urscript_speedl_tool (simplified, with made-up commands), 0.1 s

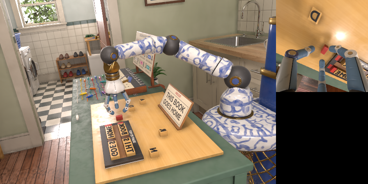R -138 417 926, -1 100 6, 23 6 -97, 46, tips 0 -31 147, 27 15 147, -27 15 146. Base. Camera 480, -4 35 94, 99 11 0

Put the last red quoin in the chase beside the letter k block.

speedl(in_tool([-0.002, -0.023, 0.038, 0.00, 0.00, 0.00]), a=5)
rq_move(173)
set_thumb([0.000, 0.000, 0.000])
set_index([0.000, 0.000, 0.000])
set_middle([0.000, 0.000, 0.000])
set_base([0.000, 0.000, 0.00])
